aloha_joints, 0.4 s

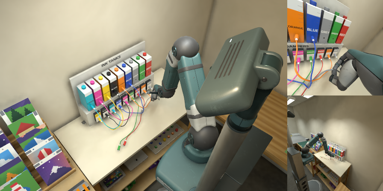R joints 29 39 130 -30 31, 502 -211 132, 28 20 -94, 60 -80 0, 0, tips 18 37 106, 20 49 107, 7 45 63. Torso joints 788. Base. Camera -110 531 1197, 46 -50 -74, -73 -68 1
[0.506, 0.680, 2.260, -0.525, 0.539, 0.00, 0.018, 0.037, 0.106, 0.020, 0.049, 0.107, 0.007, 0.045, 0.063, 0.788, 0.000, 0.000, 0.000]

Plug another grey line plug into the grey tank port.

[0.513, 0.552, 2.250, -0.387, 0.541, 0.00, 0.019, 0.047, 0.101, 0.021, 0.039, 0.101, 0.007, 0.045, 0.063, 0.788, 0.000, 0.000, 0.001]
